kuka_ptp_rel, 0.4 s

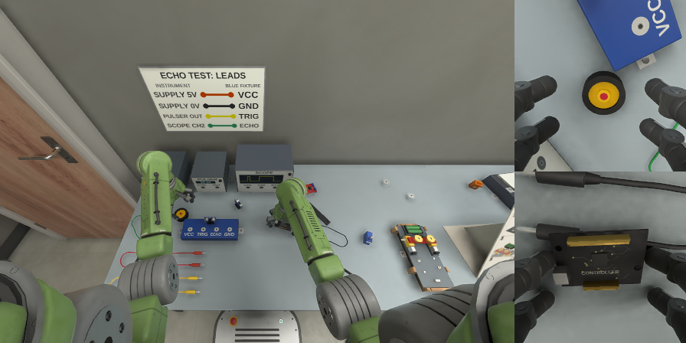R joints -14 -29 77 42 35 -109 159, 443 -106 815, 0 0 -100, -34 -94 0, 68, tips 18 -42 147, 18 42 147, -18 48 147, -18 -47 147. L joints 14 -18 74 47 46 -129 3, 483 297 898, 0 0 -100, -87 50 0, 67, tips 19 42 146, 18 -41 147, -18 -42 147, -18 42 147. Torso joints 754. Base. Head 0 52. Camera 108 1 1594, 62 0 -79, 0 -100 0

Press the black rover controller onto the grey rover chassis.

R: GRIP(50.7)
R: SET_thumb({thumb_x 1.1, thumb_y 3.0, thumb_z -1.0})
R: SET_index({index_x 0.0, index_y -3.6, index_z 0.0})
L: GRIP(67.5)
